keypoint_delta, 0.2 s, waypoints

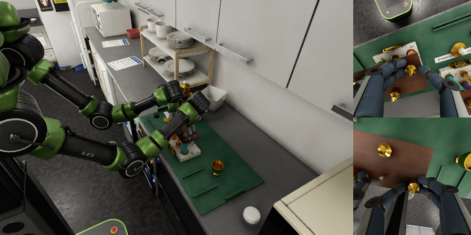R 36 697 745, 0 100 1, 70 0 -71, 25, tips 0 -21 146, 12 20 147, -12 20 147. L -21 698 855, 0 100 0, -6 0 100, 25, tips 0 22 145, 12 -20 147, -12 -20 147. Base. Camera 1856, 0 62 78, 100 1 0

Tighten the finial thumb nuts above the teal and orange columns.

R499500500504499496498499503t500500500i500500500m500500500 L500500500500499500499499500t500501500i500500500m500500500 B500500500
